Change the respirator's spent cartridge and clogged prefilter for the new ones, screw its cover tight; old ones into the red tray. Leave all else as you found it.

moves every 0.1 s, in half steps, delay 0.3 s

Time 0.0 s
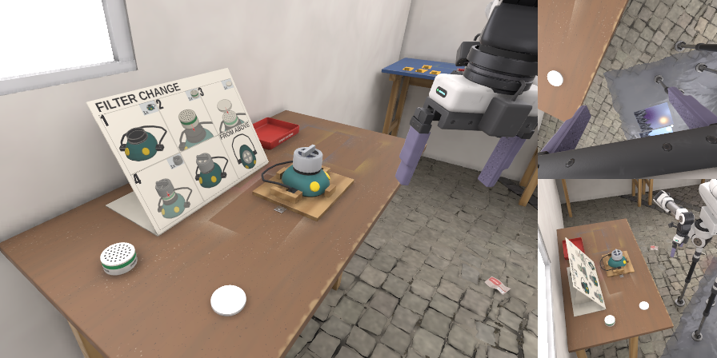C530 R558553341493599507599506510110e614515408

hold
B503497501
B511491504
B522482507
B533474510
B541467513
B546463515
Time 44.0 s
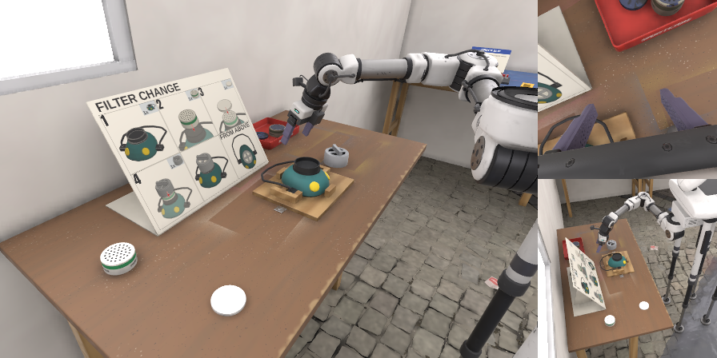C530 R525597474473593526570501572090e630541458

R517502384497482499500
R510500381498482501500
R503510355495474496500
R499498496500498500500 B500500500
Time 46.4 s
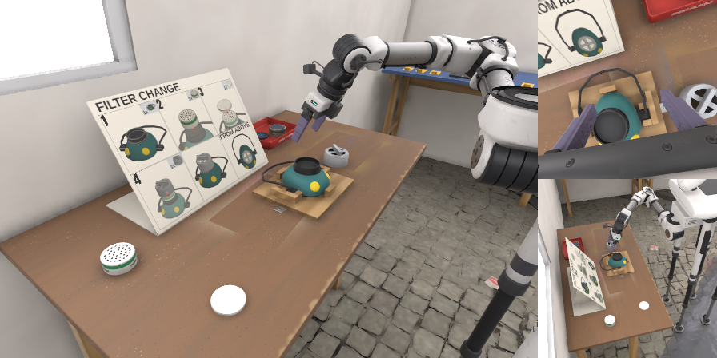C530 R526582450467591524561501579090e634532454

R413500416500478500500
R413498416498480501500
R413500416498480501500
R412500414498480501500
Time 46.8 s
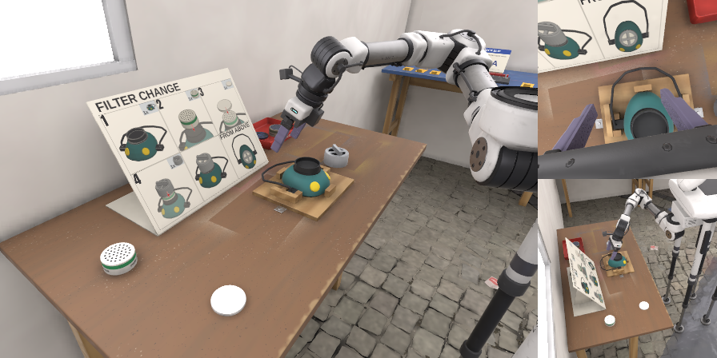C530 R511582435465592520551500586090e617529458

R412500414499480503500
R413500416499480503500
R413500416499480503500
R413500416499480503500e396510466
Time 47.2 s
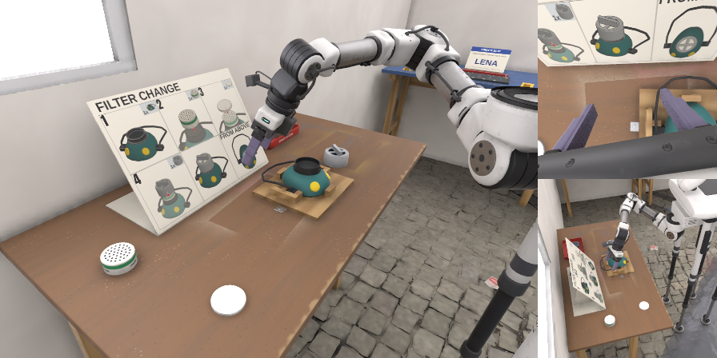C530 R493582418463592514538501592090e594527457

R412500414501480504500e401514462
R413500416501480504500
R413500416501480504500
R415502417501480504500
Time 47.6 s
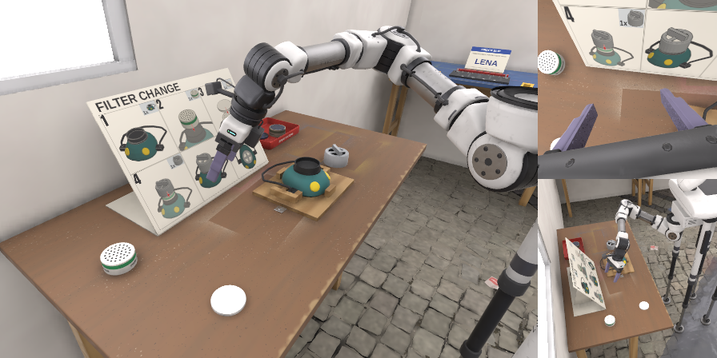C530 R475583401460591509525502597090e572528451

R416506419501480504500
R418514422502480506500
R422522425502482506500
R428538430502484506500
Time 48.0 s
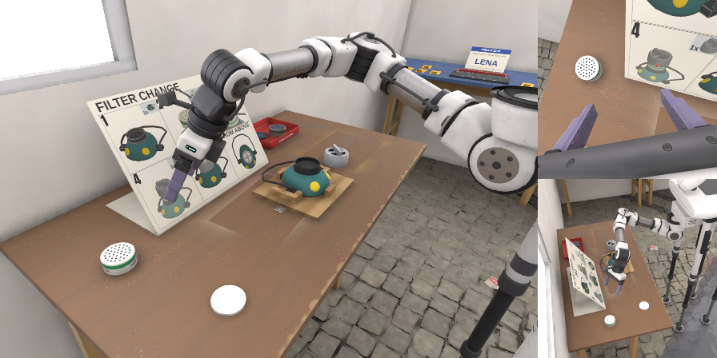C530 R457583383457590503511501599090e553530441

R437550441501486504500
R459556463
R478550481499496503500
R492532496
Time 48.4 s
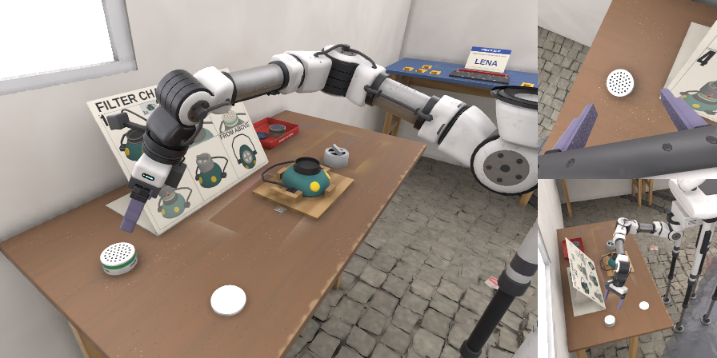C530 R441589368454589499498500600090e538535428

hold
hold
hold
R492516503500500500492
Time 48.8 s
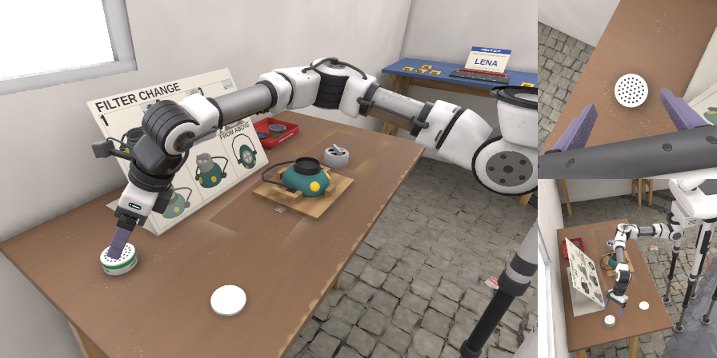C530 R437597364453588497495500600090e533541424

R484534505
R474552505
R472556504
R475546502
R484530501
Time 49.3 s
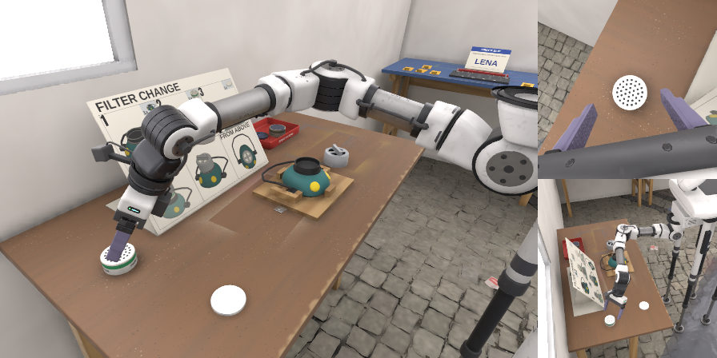C530 R435600365453588497495500600090e532543423

R492514498
hold
hold
R501500502500500500460
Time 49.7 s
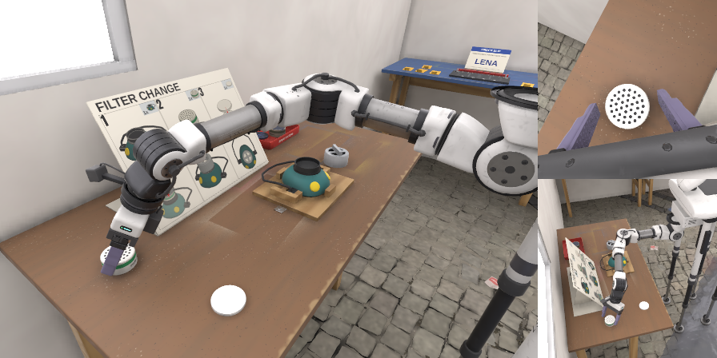C530 R430609365453588497495500600082e530549421

R501500502500500500460
R500500500500500500460
hold
R500500500500500500460
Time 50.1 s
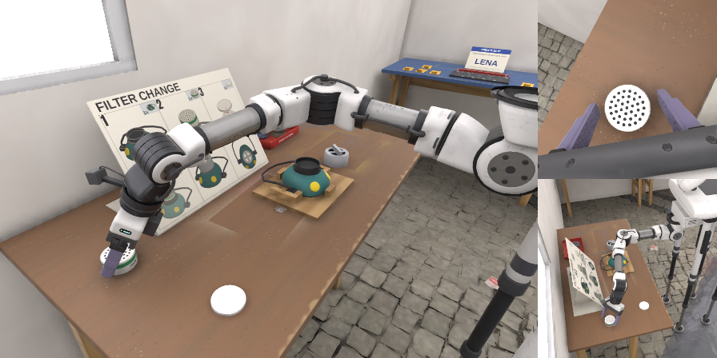C530 R430610365453588497495500600082e529549420

R500500500500500500460
R500500500500500500490
R500500500500500500490
R500496500500500500490
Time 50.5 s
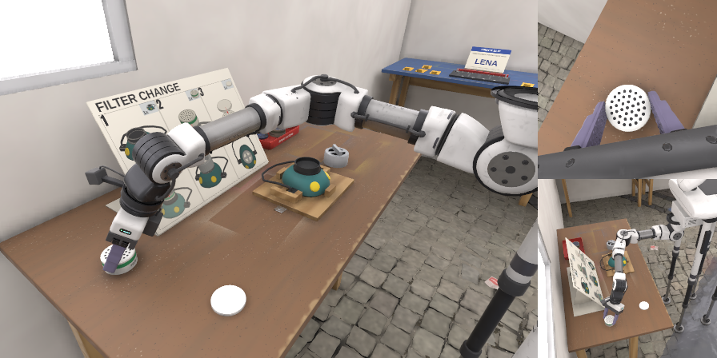C530 R430610365453588497495500600058e529549420

R500484500
R500470500
R500464500
R500466500
R500478500
R500490500
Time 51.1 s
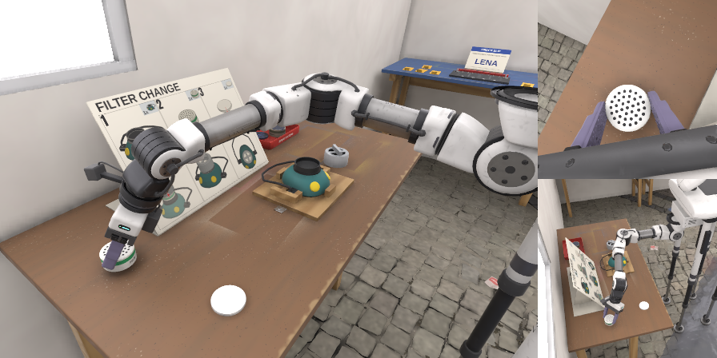C530 R430607365453588497495500600058e530548420

hold
hold
R501480502
R504456502500502500500
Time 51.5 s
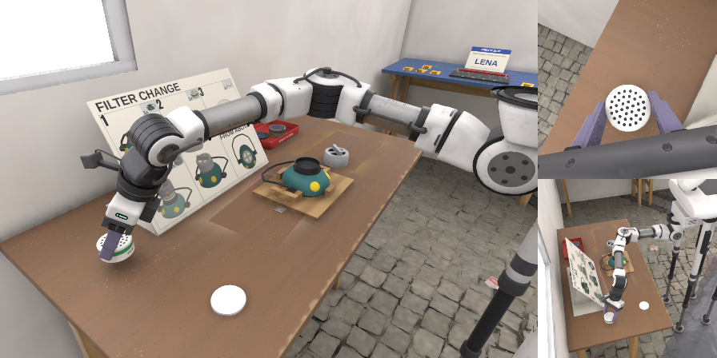C530 R430603365453588497495500600058e530545420

R520426508500504500500
R542414516502508499500
R570432530501512497500
R591464543499516496500
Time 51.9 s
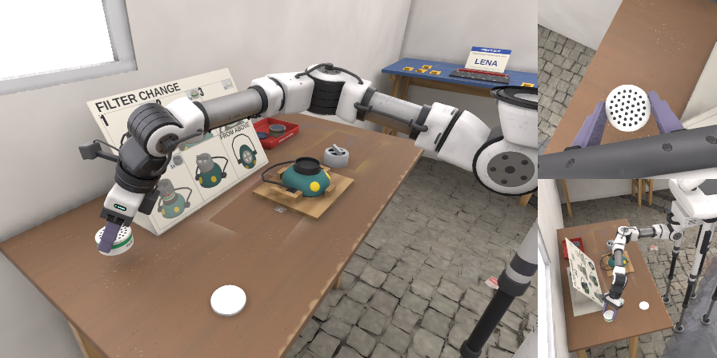C530 R431597366453588498496500600058e530543421

R601488556499520496500
R603498562501520497500
R601502566501520497500
R598502569501520497500
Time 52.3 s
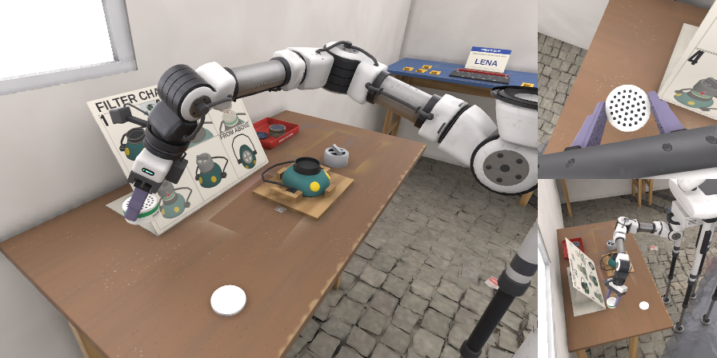C530 R446585373454589502505500600058e539534429

R598502572499522496500
R598502572501522497500e585506557
R598502572501522497500e586526558
R596502573499520498500e593522551
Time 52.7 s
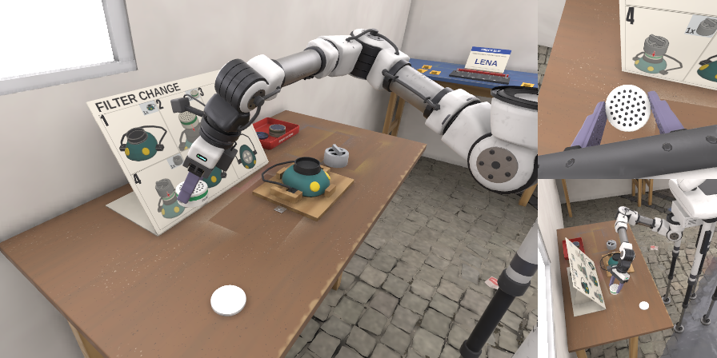C530 R466585386455589509519500598058e555529441

R595500576500520500500e602508543
R595500576500522500500e609500534
R595500576502522499500
R595502576502522499500
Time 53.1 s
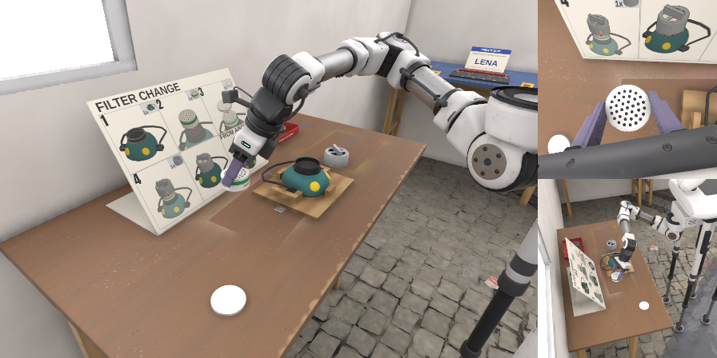C530 R486585400458589515534500594058e573531452

R594500574501520502500
R594502574501520502500
R594500574501520502500
R591500572501520502500
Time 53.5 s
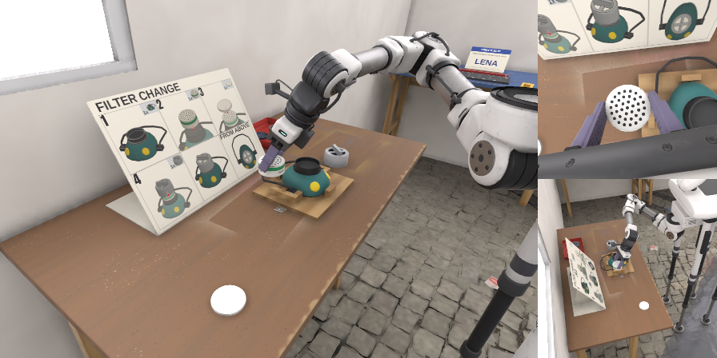C530 R505585415460589522547499588058e596531458

R573500557501516502500
R551500541500512500500
R526500521
R509500506502502499500
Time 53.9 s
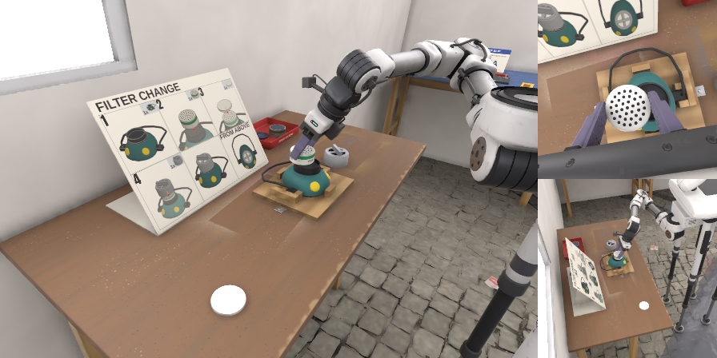C530 R524585430462588528559500581058e622534458

hold
hold
R493514507
R487526513
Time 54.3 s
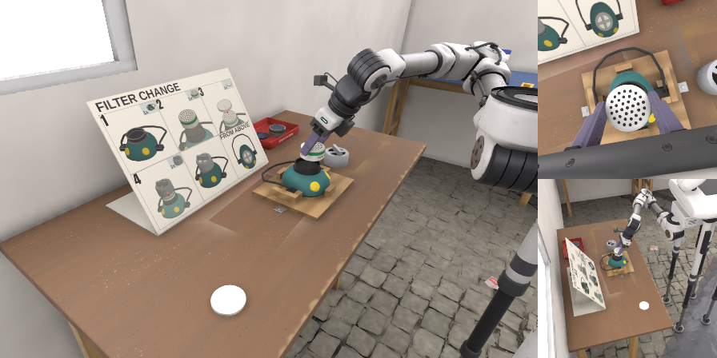C530 R529585433463588530562500578058e632536456

R488526510
R493520504
R498516501
R500516500
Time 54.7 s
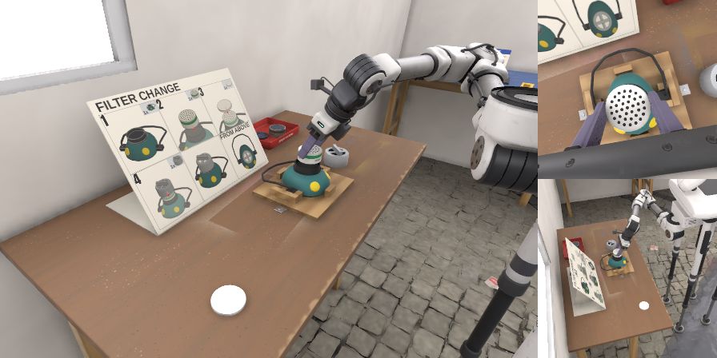C530 R528588435463588530562499578058e630536457

R500516500
R500516500
R500510500
hold
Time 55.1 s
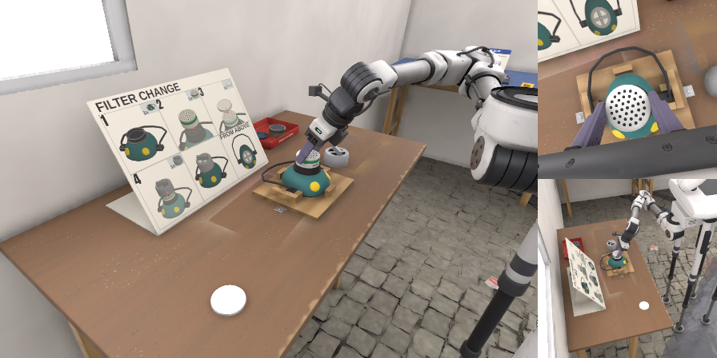C530 R527591435463588530562499579058e630538458

hold
hold
R498502501500500500513
hold
hold
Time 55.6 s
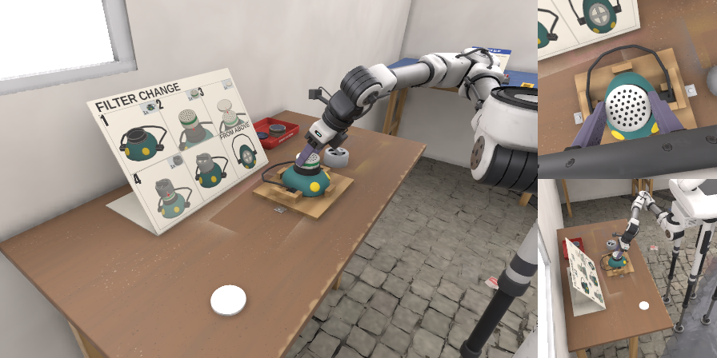C530 R527593435463588530562500579058e630539458

hold
hold
hold
R502496499500500500519
R502480499
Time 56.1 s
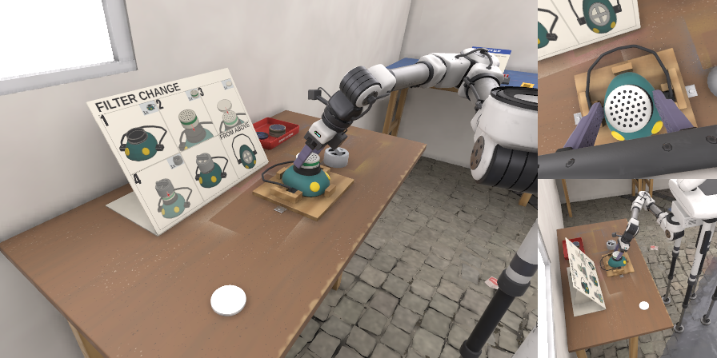C530 R527593435463588530562500579071e630539458

R498462494
R484452465501490497500
R471456430498480494500
R459468405498474494500
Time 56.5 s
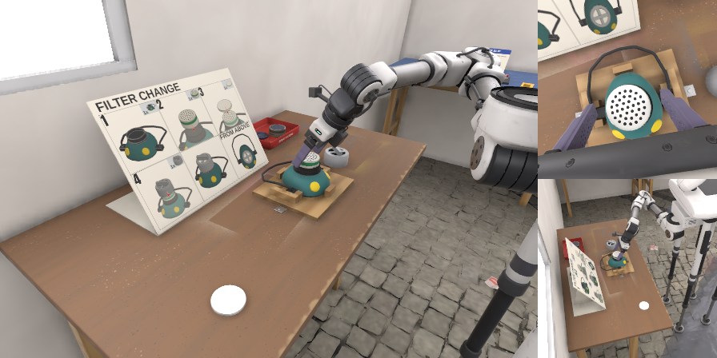C530 R527591435463588530562500579090e630539458

R455482395498470494500
R455492391498468494500
R456498390497468495500
R456500390497470495500
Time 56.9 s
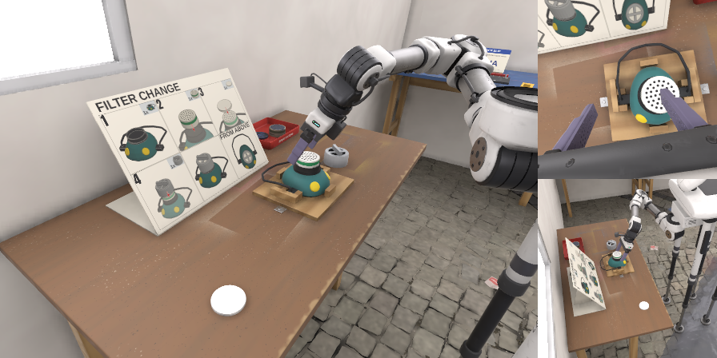C530 R521583421462589524550498586090e619532458

R455500391498470497500
R455500391499468498500
R456500393497468499500
R456502393497468499500e397502467
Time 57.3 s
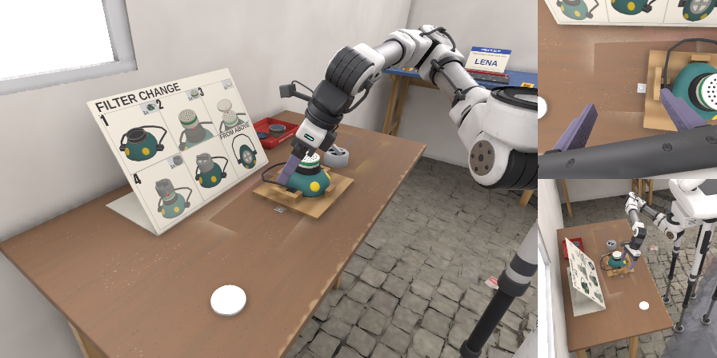C530 R511582398462591514530498595090e597527457

R456504393497470499500e390526467
R457508394498470501500e389542463
R458514396498470501500e400536458
R460524402497472502500e415522451
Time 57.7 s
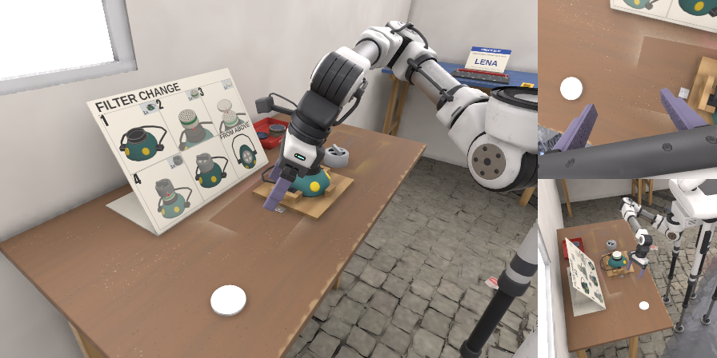C530 R502583376460592505508498600090e575525451

R461534408498474504500e425522451
R467552421499478503500
R475566437499482503500
R485562462498488501500
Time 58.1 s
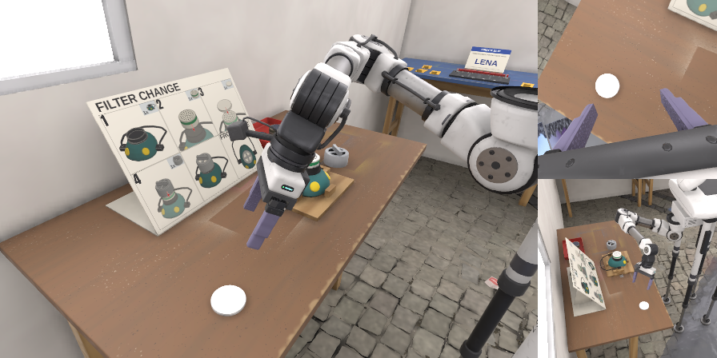C530 R493586356460592495488500599090e554532442

R493550483498494501500
R498530497
hold
hold
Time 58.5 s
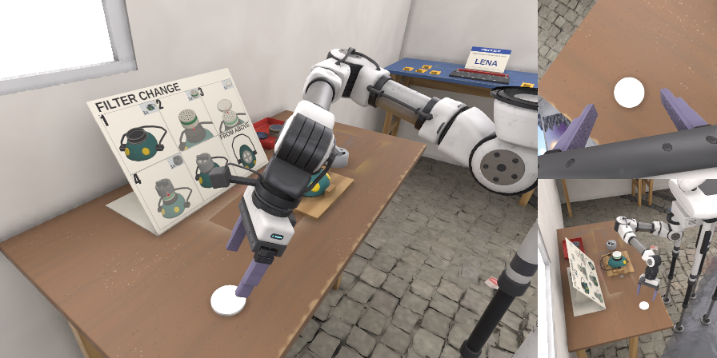C530 R489598344460591490476500597090e543538435

hold
hold
R493516500500500500484
R487532499
R482548498
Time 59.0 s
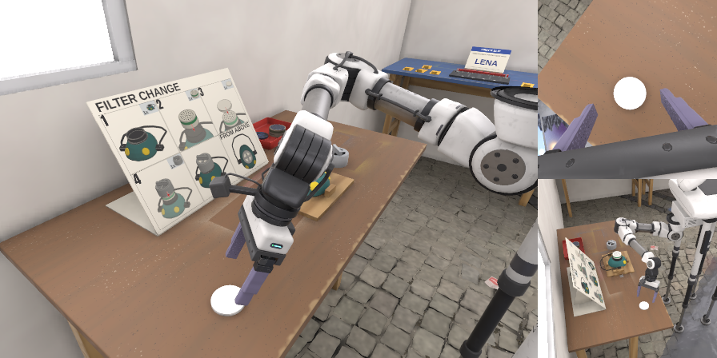C530 R488601344459591490476500597090e542540434

R478552495
R481546496
R487530499
R493514500
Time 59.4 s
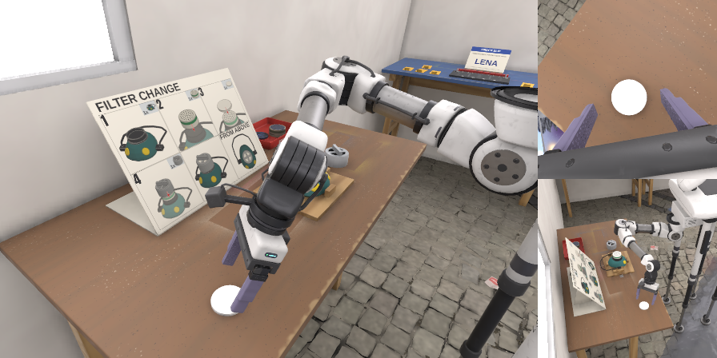C530 R486606344460591490476500597087e541543434

hold
hold
R502500499500502500460
R500500500500502500460
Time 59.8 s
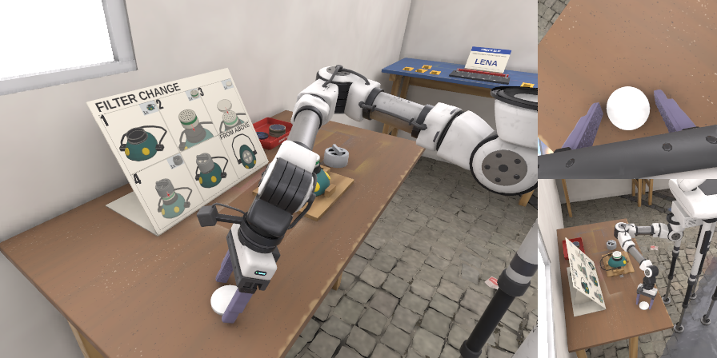C530 R483613344460591490476500597074e539547433

R500500500500500500460
hold
R500498500500500500460
R500498500500500500490
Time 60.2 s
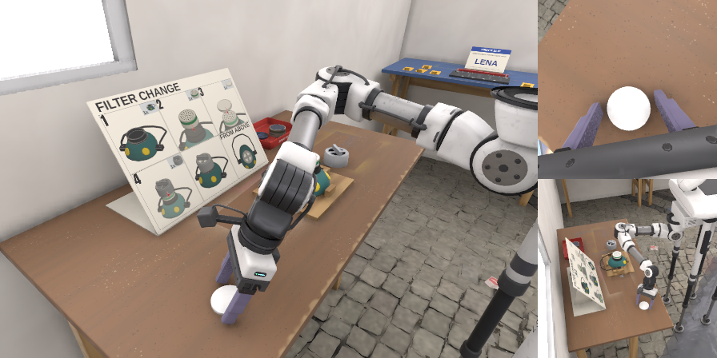C530 R483614343460591490477500597074e539547432

R500498500500500500490
R500486500500500500490
R500472500
R502464499
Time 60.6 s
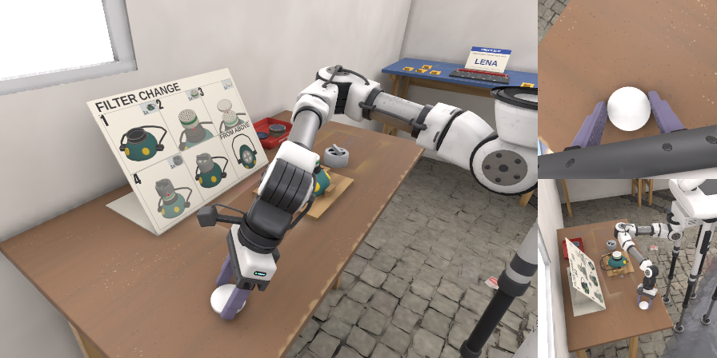C530 R483613343460591490477500597058e539547432

R502466499
R500478500
hold
hold
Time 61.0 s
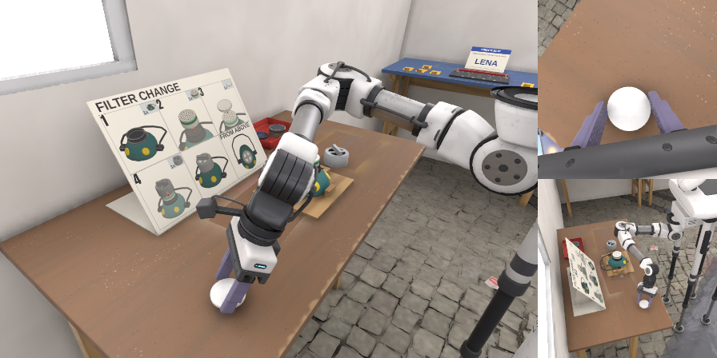C530 R483609343459591490477500597058e539544432

hold
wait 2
R501480502
R503458505
R509432518500504500500
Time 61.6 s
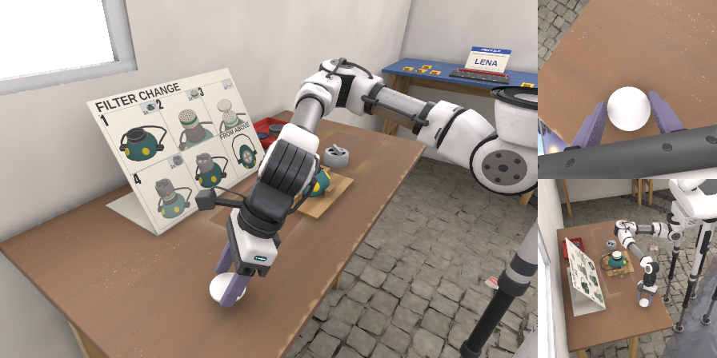C530 R483606343460591490477500597058e540543432

R518418534499510498500
R529418555501516497500
R537432574501522497500
R544454588499526496500
